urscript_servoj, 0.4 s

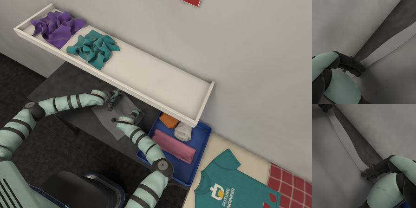R joints 83 31 -85 83 60 -76 108, 598 -25 816, 5 0 -100, 100 0 5, 70, tips 13 -3 104, 18 79 107, 3 81 105. L joints 63 38 -54 78 54 -70 68, 649 139 817, 5 -1 -100, -99 10 -5, 72, tips 13 3 105, 18 -81 105, 4 -81 105. Torso joints 216. Base. Camera 268 -220 1776, 45 11 -89, 46 -88 12
servoj([1.4514, 0.5360, -1.4819, 1.4435, 1.0446, -1.3352, 1.8803]) # right
rq_move(34) # right
set_thumb([0.013, -0.003, 0.104]) # right
set_index([0.018, 0.079, 0.107]) # right
set_middle([0.003, 0.081, 0.105]) # right
servoj([1.1004, 0.6588, -0.9423, 1.3610, 0.9502, -1.2219, 1.1923]) # left
rq_move(28) # left
set_thumb([0.013, 0.003, 0.105]) # left
set_index([0.018, -0.081, 0.105]) # left
set_middle([0.004, -0.081, 0.105]) # left
set_torso([0.216])
set_base([0.000, 0.000, 0.0000])

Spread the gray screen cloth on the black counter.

servoj([1.4438, 0.5281, -1.4837, 1.4286, 1.0338, -1.3238, 1.8752]) # right
rq_move(30) # right
set_index([0.018, 0.083, 0.105]) # right
set_middle([0.003, 0.082, 0.105]) # right
servoj([1.0959, 0.6522, -0.9451, 1.3472, 0.9410, -1.2066, 1.1851]) # left
rq_move(29) # left
set_thumb([0.012, 0.002, 0.105]) # left
set_index([0.018, -0.082, 0.106]) # left
set_middle([0.004, -0.082, 0.105]) # left
set_base([0.000, 0.000, 0.0001])
